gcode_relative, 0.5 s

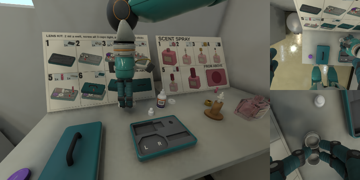R 454 -61 46, 0 0 -100, -97 23 0, 11, tips 0 -14 145, 12 15 147, -12 14 147. L 493 133 387, 0 0 -100, 0 -100 0, 126, tips 0 75 145, 12 -74 147, -12 -74 147. Base. Head -14 26. Camera 194 -23 216, 87 -22 -44, -25 -97 0

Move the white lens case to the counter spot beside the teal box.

T1 G91 G1 X4.4 Y-1.9 Z-20.2 A-0.2 B-0.3 C15.2 S0.0
